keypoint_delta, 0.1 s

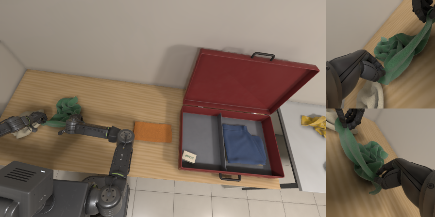R -433 1089 410, -1 100 1, -40 -2 92, 0, tips 20 37 102, 22 51 106, 3 47 104, -11 42 103, -23 44 92. L -630 1090 414, 0 100 1, -24 1 -97, 0, tips 14 -37 102, 14 -50 105, 3 -47 104, -11 -44 102, -23 -46 92. Base. Camera 1965, 11 89 45, 99 -12 0

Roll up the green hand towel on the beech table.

R512459505497500503499499504t497524486i495481492m501494497r500500500l500500500 L511458505500500506500499506t503477487i503519492m500506497r500499500l500499500 B500500500
